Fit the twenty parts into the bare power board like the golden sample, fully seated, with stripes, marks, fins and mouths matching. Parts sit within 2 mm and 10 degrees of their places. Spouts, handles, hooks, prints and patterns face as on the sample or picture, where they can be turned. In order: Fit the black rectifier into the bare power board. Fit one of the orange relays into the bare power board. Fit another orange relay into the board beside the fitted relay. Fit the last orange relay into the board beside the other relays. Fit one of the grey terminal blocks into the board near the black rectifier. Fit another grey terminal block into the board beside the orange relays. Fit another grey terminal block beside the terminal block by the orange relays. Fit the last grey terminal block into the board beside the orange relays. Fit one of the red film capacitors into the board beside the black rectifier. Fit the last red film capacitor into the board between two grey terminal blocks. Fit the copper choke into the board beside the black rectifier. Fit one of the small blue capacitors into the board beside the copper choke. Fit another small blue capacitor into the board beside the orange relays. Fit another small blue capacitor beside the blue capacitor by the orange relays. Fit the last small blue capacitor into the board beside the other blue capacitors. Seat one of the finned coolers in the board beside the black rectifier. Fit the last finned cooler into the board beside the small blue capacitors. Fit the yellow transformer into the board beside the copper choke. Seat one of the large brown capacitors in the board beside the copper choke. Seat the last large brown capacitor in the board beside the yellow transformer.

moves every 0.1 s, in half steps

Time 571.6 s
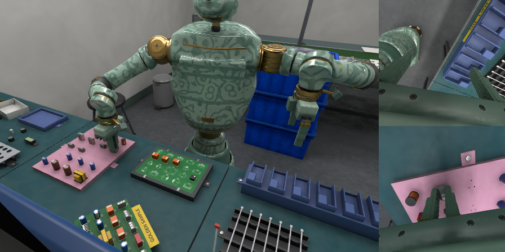C533 R427643424500600500456500410012e401604490 L586605400500600501480501402110e647567434

R500480500
R506462501
R516448498
R538446491
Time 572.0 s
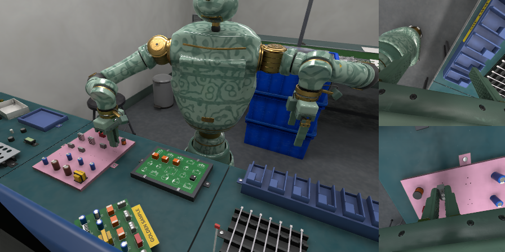C533 R430635424500600500456500410012e399599487 L586605400500600501480501402110e647567434

R561454484
R581468481e523488436
R594486478e536500430
R598496477500500500500e542502427
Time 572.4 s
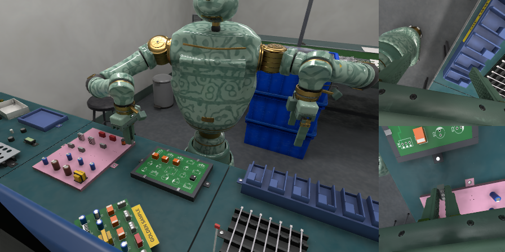C533 R448629419499600501456500410012e404596474 L586605400500600501480501402110e647567434

R600498475e548502428
R600500475e556500429
R600500477e561500433
R600500477e565500436
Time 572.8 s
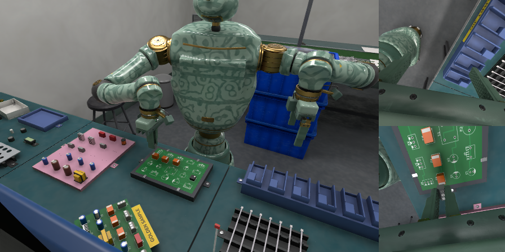C533 R470630413499600501456500410012e415596458 L586605400500600500480501402110e647567434

R602500475e571500439
R602504475e578504444
R600510477e583510452
R600514477e586514459
